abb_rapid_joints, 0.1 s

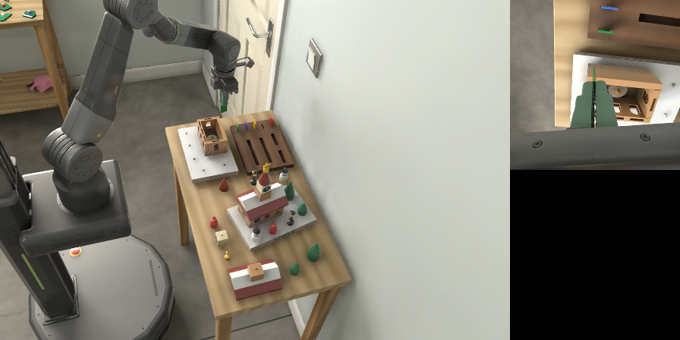R joints -32 43 79 0 57 21, 549 231 160, 0 0 -100, 20 -98 0, 2. Torso joints 471. Base. Camera 210 -938 1273, 24 59 -77, 95 -30 7
MoveAbsJ [-32.2,43.0,79.4,-0.1,57.3,20.9], vmax, fine, tool0;
g_MoveTo 2.0;
Set_torso [471.3];
Set_base [0.0,0.0,0.0];

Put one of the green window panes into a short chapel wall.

MoveAbsJ [-34.9,40.4,86.1,0.4,53.5,34.3], vmax, fine, tool0;
g_MoveTo 3.4;
Set_base [0.0,-0.1,0.0];
